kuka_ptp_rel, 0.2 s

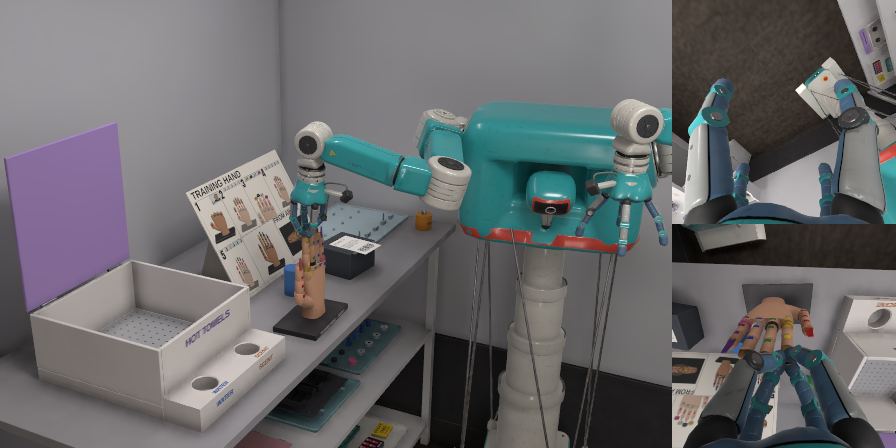R joints 91 -2 92 111 88 100 141, 360 -502 233, -4 -9 -99, 60 -80 5, 0, tips 0 -4 122, 7 0 123, 0 7 122, -4 0 122. L joints 102 46 -70 83 -73 101 -30, 488 148 348, 0 0 -100, 0 -100 0, 126, tips 0 73 123, 73 0 123, 0 -73 123, -73 0 123. Torso joints 457. Base. Camera 2011 64 921, -89 -27 -36, -29 96 0

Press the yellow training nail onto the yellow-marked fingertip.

R: PTP_REL {A1 0.31, A2 0.04, A3 -0.31, A4 0.08, A5 -0.42, A6 0.24, A7 -0.11}
L: PTP_REL {A1 -0.04, A2 0.19, A3 0.04, A4 0.24, A5 0.03, A6 -0.04, A7 0.06}
